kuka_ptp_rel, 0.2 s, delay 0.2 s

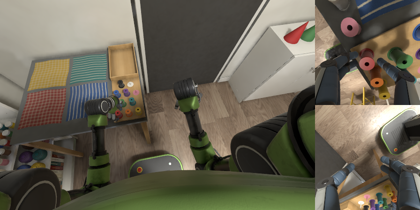R joints -11 -9 134 -25 -93 -148, 418 -202 134, 0 0 -100, -87 50 0, 60, tips 0 -39 145, 12 38 146, -12 38 146. L joints -5 -10 120 16 -73 155, 449 157 47, 0 0 -100, 86 -51 0, 44, tips 0 31 145, 12 -30 146, -12 -30 147. Torso joints 603. Base. Camera 93 -11 808, 43 -8 -90, -18 -98 0

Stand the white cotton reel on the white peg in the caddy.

R: GRIP(60.6)
L: PTP_REL {A1 0.03, A2 0.20, A3 0.89, A4 -0.07, A5 -1.05, A6 0.29}
L: GRIP(52.7)
